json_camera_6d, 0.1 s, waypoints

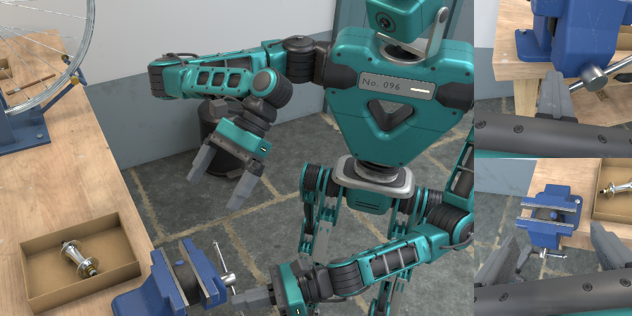R -41 57 867, -49 87 6, -71 -44 55, 94. L 3 280 926, -97 25 5, -12 -63 77, 0. Camera 841, -1 -77 -64
{"right": {"position": [-0.041, 0.057, 0.867], "rotation": [-0.501, -0.225, -0.836, -0.711, -0.444, 0.546], "gripper": 0.094}, "left": {"position": [0.003, 0.280, 0.926], "rotation": [-0.229, -0.734, -0.639, -0.123, -0.630, 0.767], "gripper": 0.000}}

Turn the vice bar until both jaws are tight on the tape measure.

{"right": {"position": [-0.042, 0.058, 0.866], "rotation": [-0.512, -0.216, -0.831, -0.705, -0.447, 0.551], "gripper": 0.094}, "left": {"position": [0.001, 0.290, 0.945], "rotation": [-0.252, -0.729, -0.637, -0.115, -0.631, 0.767], "gripper": 0.001}}
